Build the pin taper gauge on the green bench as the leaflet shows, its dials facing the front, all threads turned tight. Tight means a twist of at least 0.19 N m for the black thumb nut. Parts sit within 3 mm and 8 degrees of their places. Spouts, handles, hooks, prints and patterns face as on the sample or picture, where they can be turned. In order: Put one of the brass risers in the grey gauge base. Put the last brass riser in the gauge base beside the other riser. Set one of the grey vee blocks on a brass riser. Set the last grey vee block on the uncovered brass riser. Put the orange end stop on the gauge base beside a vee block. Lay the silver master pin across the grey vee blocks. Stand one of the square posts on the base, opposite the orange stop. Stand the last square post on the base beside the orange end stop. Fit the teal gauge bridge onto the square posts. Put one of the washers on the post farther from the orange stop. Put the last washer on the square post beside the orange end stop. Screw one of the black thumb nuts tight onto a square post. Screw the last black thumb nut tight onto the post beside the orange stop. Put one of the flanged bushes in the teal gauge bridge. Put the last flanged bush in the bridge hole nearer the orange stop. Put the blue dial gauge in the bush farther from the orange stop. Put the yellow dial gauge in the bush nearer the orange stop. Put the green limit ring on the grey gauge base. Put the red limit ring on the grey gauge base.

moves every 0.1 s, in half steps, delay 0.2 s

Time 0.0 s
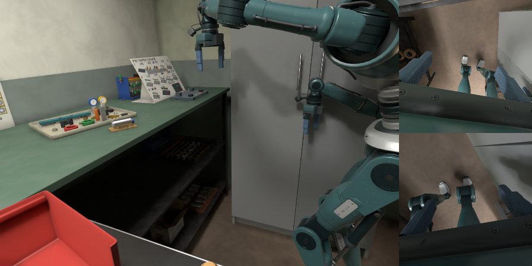C520 R628598514500600500571500571110e693570487 L510520488501600500570499571110e525476415

hold
Re509498521
Re521492551
Re528484571
Re527478575
Re523474578
R505502515500502500500e498500493
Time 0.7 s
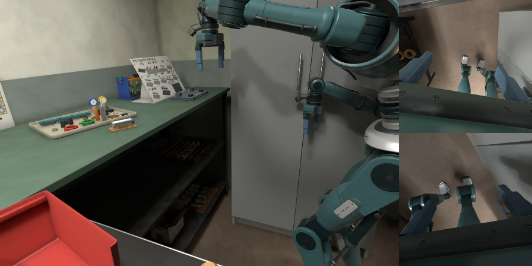C520 R627597511499600499571501571110e697569497 L510519486501600501570499571110e525476415

R502504511e498502493
Re497502497
hold
hold
R499500502
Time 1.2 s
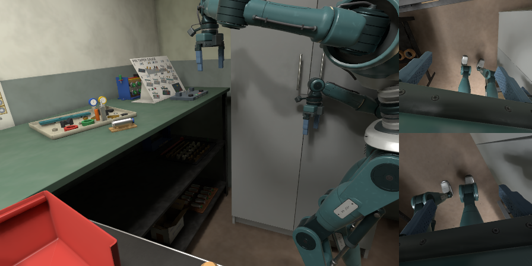C520 R627598512499600498571502570110e697569496 L510520488501600500570499571110e525476415

Re495504485
Re492506476
R501500498
hold
hold
hold
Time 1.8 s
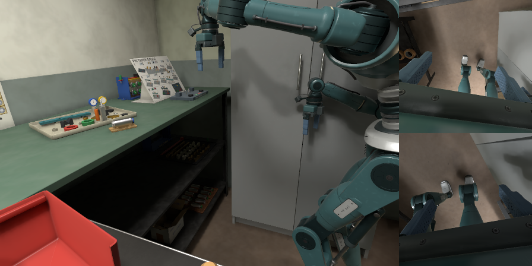C520 R627598512499600498571502570110e696570493 L510520488501600500570499571110e525476415

hold
B501501500
B504504500
B508509500
B514515500
B519520501
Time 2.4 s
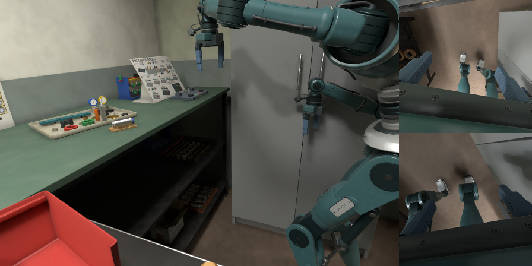C520 R625598512499600498571502570110e693569493 L508519488501600500570499571110e522476415

B523525501
B526529500
B529532500
B531534501
B532535501
